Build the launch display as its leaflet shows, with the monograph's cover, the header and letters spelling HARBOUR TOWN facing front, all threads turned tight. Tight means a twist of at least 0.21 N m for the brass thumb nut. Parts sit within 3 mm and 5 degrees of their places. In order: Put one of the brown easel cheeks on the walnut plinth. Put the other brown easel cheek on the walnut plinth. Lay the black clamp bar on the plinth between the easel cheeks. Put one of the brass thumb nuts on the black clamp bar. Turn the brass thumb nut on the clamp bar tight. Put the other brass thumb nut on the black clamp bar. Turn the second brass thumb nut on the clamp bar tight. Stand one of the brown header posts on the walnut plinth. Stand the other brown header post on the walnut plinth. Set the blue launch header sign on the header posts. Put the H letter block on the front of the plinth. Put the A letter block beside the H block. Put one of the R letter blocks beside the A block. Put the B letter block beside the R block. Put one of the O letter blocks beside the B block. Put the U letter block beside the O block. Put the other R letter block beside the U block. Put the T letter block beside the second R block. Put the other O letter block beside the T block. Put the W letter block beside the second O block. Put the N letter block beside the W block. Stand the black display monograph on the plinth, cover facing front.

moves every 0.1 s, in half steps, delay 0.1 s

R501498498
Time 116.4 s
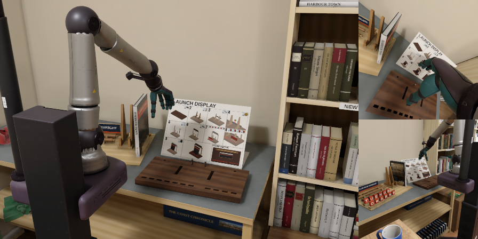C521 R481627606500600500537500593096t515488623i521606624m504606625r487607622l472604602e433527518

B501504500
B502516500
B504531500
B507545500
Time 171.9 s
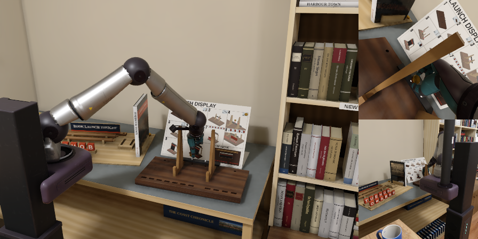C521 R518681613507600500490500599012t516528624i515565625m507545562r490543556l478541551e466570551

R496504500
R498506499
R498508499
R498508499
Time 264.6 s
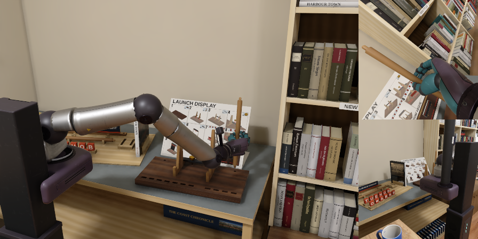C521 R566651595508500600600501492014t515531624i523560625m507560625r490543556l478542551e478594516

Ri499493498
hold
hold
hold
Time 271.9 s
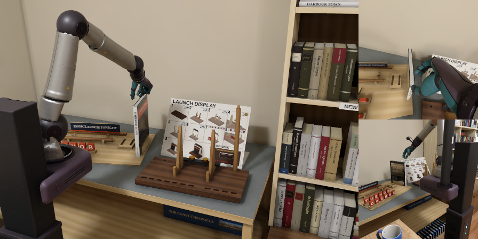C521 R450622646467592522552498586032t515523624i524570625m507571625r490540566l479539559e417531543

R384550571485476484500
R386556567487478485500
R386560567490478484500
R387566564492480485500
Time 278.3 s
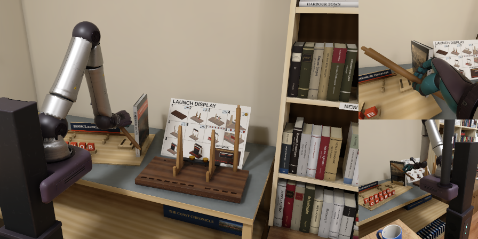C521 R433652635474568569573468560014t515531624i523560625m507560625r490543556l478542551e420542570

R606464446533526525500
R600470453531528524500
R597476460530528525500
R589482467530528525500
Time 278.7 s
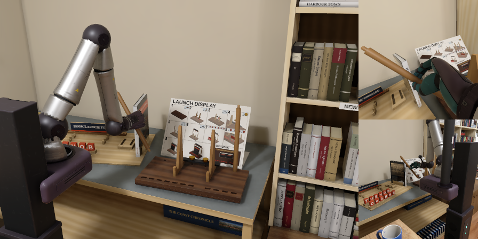C521 R451646627477550583586470542014t515531624i523560625m507560625r490543556l478542551e431544565

R584488474533528525500
R577496479533528525500
R572500484531528524500
R568506488531528524500
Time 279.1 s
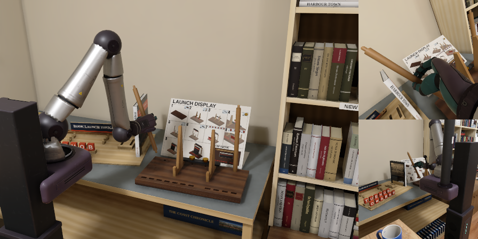C521 R466643623486531594595478522014t515531624i523560625m507560625r490543556l478542551e440549563

R563508493531528524500
R563514495531528524500
R559516497531526524500
R553520496527524522500
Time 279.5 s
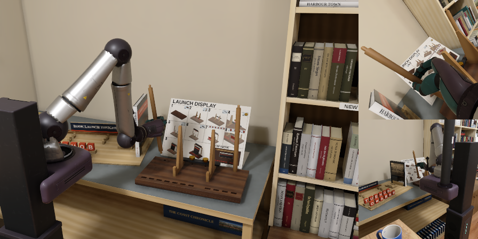C521 R477644622498513599599489503014t515531624i523560625m507560625r490543556l478542551e449556563

R543524498523520518500
R528534498514512511500
R514540498508506506500
R504532497
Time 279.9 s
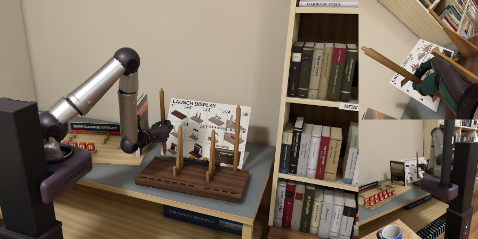C521 R485649622508501600600499492014t515531624i523560625m507560625r490543556l478542551e456564563

hold
R498504499500502500500
R498500499
hold
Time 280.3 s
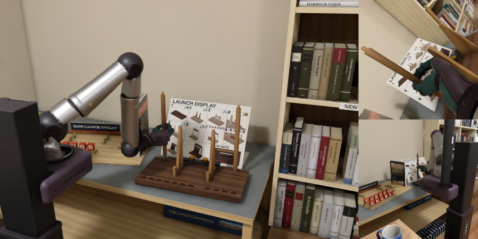C521 R485652622509500600600500491014t515531624i523560625m507560625r490543556l478542551e459568564

hold
Ri499490497l501498502
hold
hold
Rl501498501
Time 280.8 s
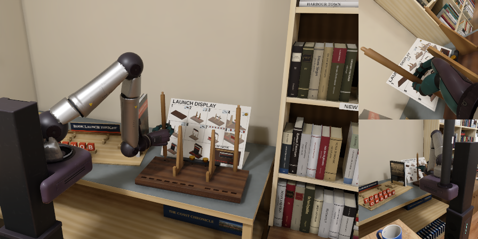C521 R485652622509500600600500491014t515531624i524560625m507560625r490543556l478541552e458569564

hold
Rl501499501
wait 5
R496500498
hold
hold
R498498499
hold
hold
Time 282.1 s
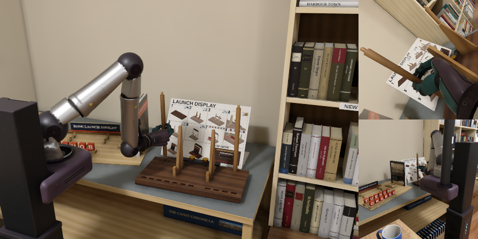C521 R485652622509500600600500491014t515531624i524560625m507560625r490543556l479539553e459569565

R499500497502498501500
R499506497503498504500
R501510498
R501512498503500504500
R499512497
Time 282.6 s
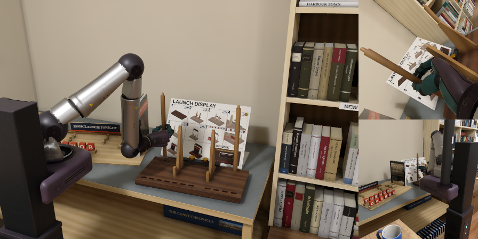C521 R485653622508499600600501492014t515531624i524560625m507560625r490543556l479539553e459570564

R499512497
R499512497
R499512497
R498512499
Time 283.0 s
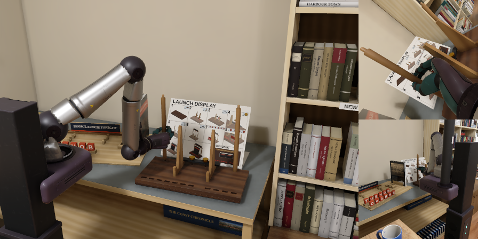C521 R485655622508499600600502492014t515531624i524560625m507560625r490543556l479539553e460572565

R498514499
R498514499
R498514499
R498512499
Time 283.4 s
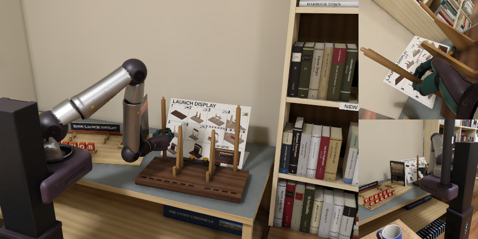C521 R485658622508499600600502492014t515531624i524560625m507560625r490543556l479539553e462575566

R499508497
hold
R499502497
hold
hold
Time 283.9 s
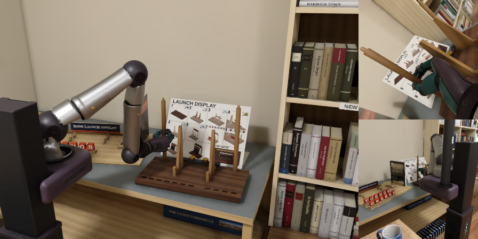C521 R485659622508498600600502492014t516531624i524560625m507560625r490543556l479539553e462576566

R497502496t501511497i499495499m499494498
Rt499500500i500499500m500499500
R498502495t500498500i500502500m500502500
R499502493t500496500i500504500m500504500
R497500474t500495500i500508500m500508500r500499502l500500502
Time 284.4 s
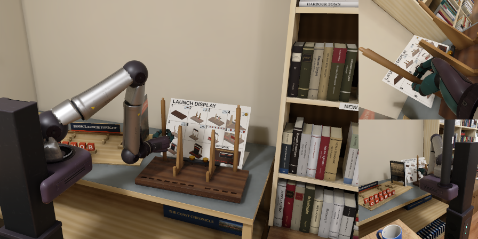C521 R485659622508499600600502492018t516528624i525561626m507562625r490543556l479539553e462576566

R494498453t499495500m499507500r500500504
R490494438498498499500t499498500i499504500m499504500r500499504l500501504e505494485
R485486435497496496500l500500503
R473466454493492492500r500497504l500500503
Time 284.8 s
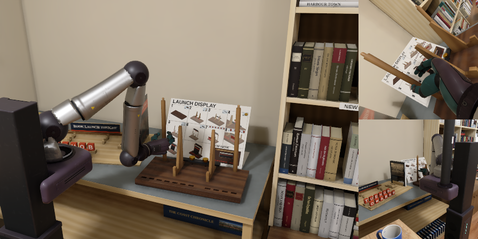C521 R484659615508499600600502492030t515524624i524569626m507569625r490542560l479539556e463576564

R460442476486486489500t500501500r500498504
R445418504479480483500r500499504l501500502
R434402526475476479500r500500502
R428396543472474475500r500500502l500500501
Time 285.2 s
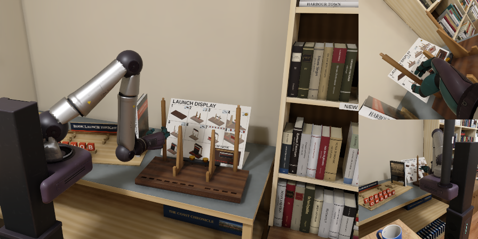C521 R477650612500508600600495501029t515525624i524569626m506569625r490540565l479539559e458566562

R425398555472472475500
R421408562470472475500
R418420569470472475500
R414436578470472475500
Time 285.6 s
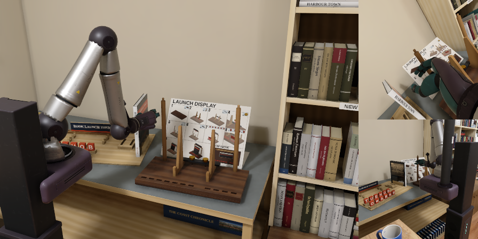C521 R464634621487526596597482518029t515525624i524569626m506569625r490540566l478539560e438545559

R411450584470472475500
R408464591470474475500
R406476595470474475500
R403488595471474477500
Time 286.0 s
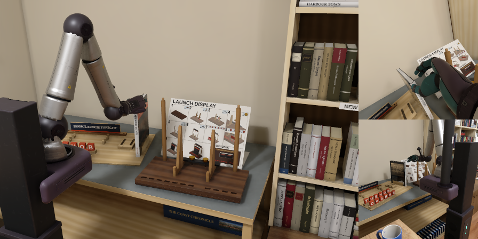C521 R449627635477545587589473537029t515525624i524569626m506569625r490540566l478539560e419534554

R404496598473474478500
R404506598473476478500
R406512599474476476500
R406518599474476476500
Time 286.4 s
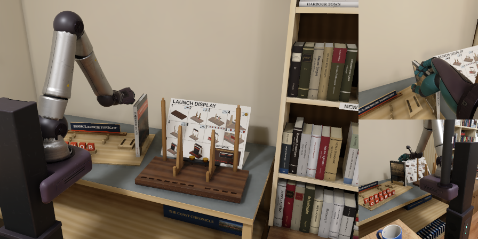C521 R433628652472561574578469554029t515525624i524569626m506569625r490540566l478539560e410532554

R408524600474474476500
R409530601471474477500
R412534600471474477500
R415540599472474475500
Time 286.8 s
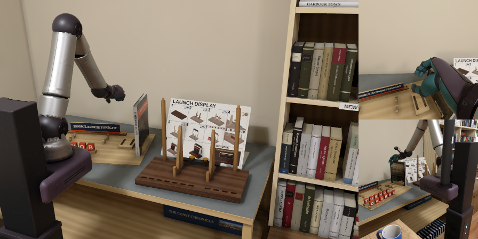C521 R417633669472576559564470570029t515525624i524569626m506569625r490540566l478539560e406534563

R417546598472474475500
R419552599472474475500
R422558598472476475500
R425564595472476475500
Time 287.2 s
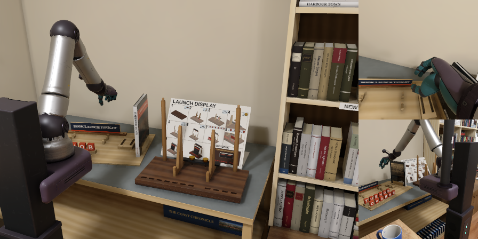C521 R403642685476588540549475584029t515525624i524569626m506569625r490540566l478539560e399541576

R428570594472474475500
R433576592472474475500
R437580590473474474500
R440584589473476474500
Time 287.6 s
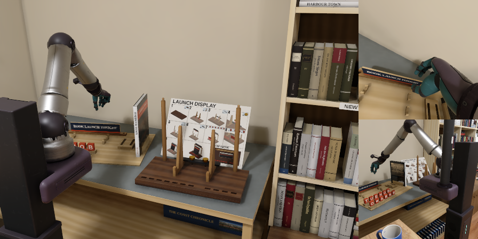C521 R391654701484596521532485593029t515525624i524569626m506569625r490540566l478539560e389554591

R441588585474476476500
R446592576476478480500
R454592564482482482500
R468582543488488488500
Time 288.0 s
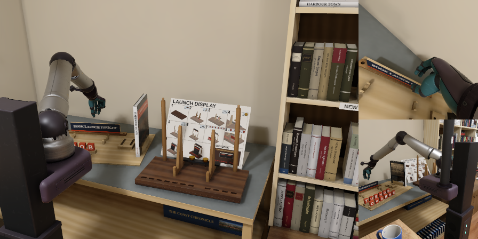C521 R382670715496600504517497598029t515525624i524569626m506569625r490540566l478539560e383574605

R482568523
R495542506
hold
hold
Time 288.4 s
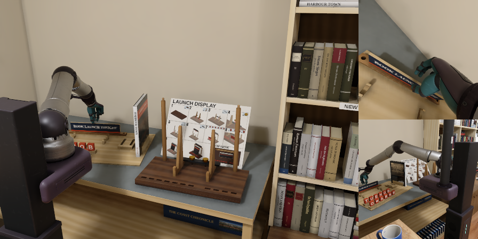C521 R379681719500600500513500599029t515525624i524569626m506569625r490540566l478539560e381590611

hold
R501498498500500500500
hold
hold
hold
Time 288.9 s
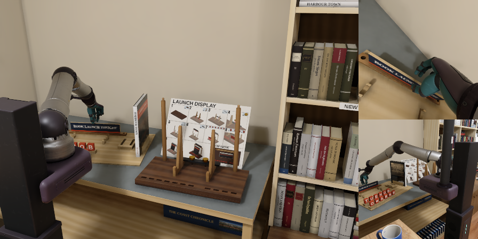C521 R379681719500600500513500599029t515525624i524569626m506569625r490540566l478539560e381591611

hold
hold
R504496495
hold
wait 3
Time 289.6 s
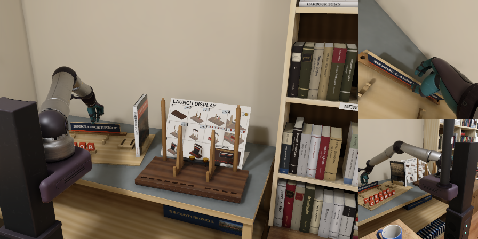C521 R379681719500600500513500599029t515525624i524569626m506569625r490540566l478539560e382591611

R502512496t500504500i500494500m500495500
R502526496502498501500
R502534496t500504500i500494500m500495500
R503530499t500504500i500494500m500495500
Rt500504500i500494500m500495500
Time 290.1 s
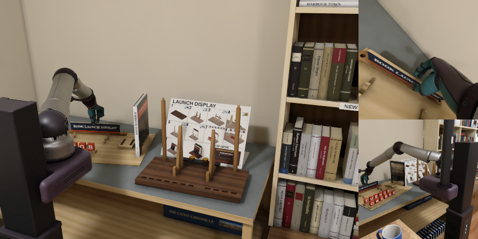C521 R379685719500600500513500599020t515529624i524563626m506564625r490540566l478539560e382593612

R501508498i500494500m500495500
Rt500504500i500493500m500495500
Rt500504500i500493500m500495500
Rt500504500i500498499m500495500
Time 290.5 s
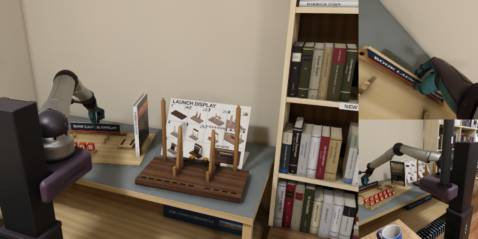C521 R379687719500600500513500599009t515533624i524556626m506558626r490540566l478539560e382595612

Rt499500500m500494500
Rt500504499i499494498m500498499
Rt501512496i498490497m499496497r500500498l501501498
Rt502520493i497487496m499493495r500500497
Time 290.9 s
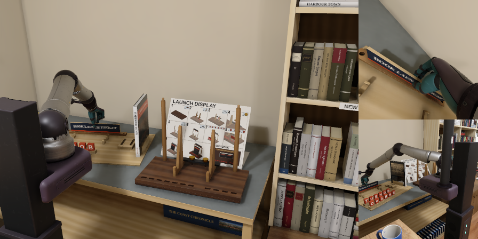C521 R379687719500600500513500599005t515533625i524554626m507554626r490540566l478539560e382595612

R502494496t502521492l501500497
R502474496t502521492m500493496r500500497l501500497
R502448496i497488495r500500497
R502412496r500500497l500500498
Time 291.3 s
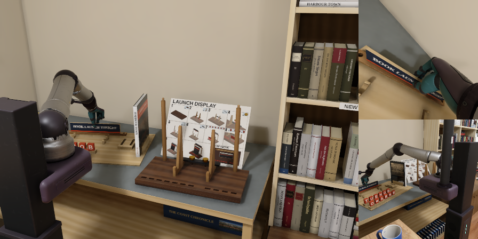C521 R379687719500600500513500599003t515535624i524552626m506553625r490540563l479539557e382594612

R504386495m499491496r500500497l500500498
R508370493
R513362491i496490496r500501497l500501498
R518360486
